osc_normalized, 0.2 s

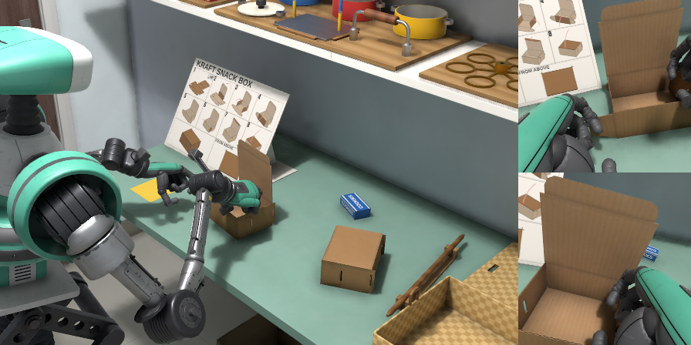R 536 -25 65, 17 40 -90, 98 -13 13, 20, tips 17 22 106, 17 72 108, 6 44 75, -10 40 66, -21 39 59. L 448 100 58, 24 -45 -86, -96 -22 -15, 20, tips 17 -22 106, 17 -71 108, 6 -43 74, -10 -40 66, -22 -39 59. Base. Camera -254 -1245 984, 50 72 -49, 82 -57 0

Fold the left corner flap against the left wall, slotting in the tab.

[0.000, 0.000, 0.000, 0.000, 0.000, 0.000, 0.55, 0.000, 0.000, 0.000, 0.000, 0.000, 0.000, 0.000, 0.000, 0.000, 0.000, 0.000, 0.000, 0.000, 0.000, 0.000, -0.004, 0.010, -0.162, -0.012, 0.000, 0.022, 0.58, 0.000, 0.000, 0.000, 0.000, 0.000, 0.000, 0.000, 0.000, 0.000, 0.000, 0.000, 0.000, 0.000, 0.000, 0.000, 0.000, 0.000, 0.000]
